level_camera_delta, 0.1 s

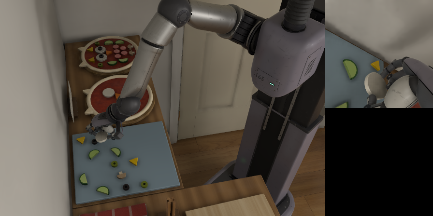R -191 935 764, -1 100 -1, -96 -1 29, 22, tips 13 16 90, 14 64 91, 5 37 54, -8 34 48. Base. Camera 987, 1 72 69, 100 -1 0

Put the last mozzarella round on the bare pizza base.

R503500587501501500485t500505499i501494498m500501499r500501499 B500500500
